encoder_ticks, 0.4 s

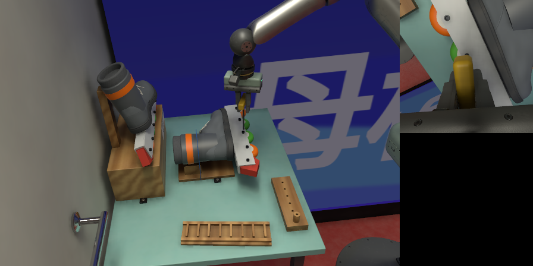R joints 50 44 49 89 -36 64 -61, 577 -179 213, 0 0 -100, 92 -38 0, 17. Torso joints 582. Base. Camera 750 792 833, -2 -81 -58, -99 8 -7
2620,2546,2602,3063,1644,2773,1359,17,582,0,0,2048

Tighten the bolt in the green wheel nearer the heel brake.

2671,2597,2704,3063,1555,2813,894,0,582,0,0,2048
